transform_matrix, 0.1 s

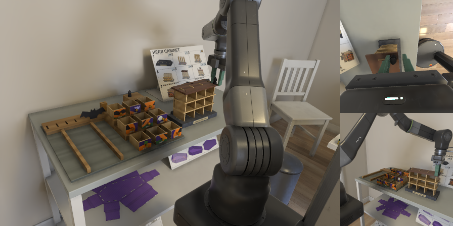R 520 -421 187, 0 0 -100, -100 0 0, 34. Base. Camera -162 448 547, 68 -58 -45, -62 -78 7
matrix: -0.002 -1.000 0.001 0.520 -1.000 0.002 0.004 -0.421 -0.004 -0.001 -1.000 0.187; gripper: 0.034
base: 0.000 0.000 0.000

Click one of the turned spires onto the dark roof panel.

matrix: -0.002 -1.000 0.000 0.521 -1.000 0.002 0.007 -0.421 -0.007 0.000 -1.000 0.186
